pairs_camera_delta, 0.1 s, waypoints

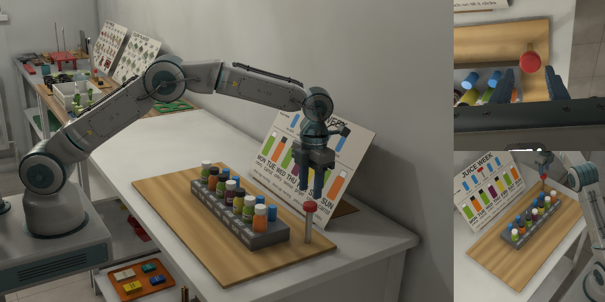R 209 97 1251, 0 92 38, 50 33 -80, 44. Base. Camera 1576, 1 -92 -38

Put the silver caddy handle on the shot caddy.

position x=+1 y=+4 z=+1 rotation rx=+0.1 ry=-0.7 rz=-0.5 | base forward=+0 left=+0 turn_left=+0.0
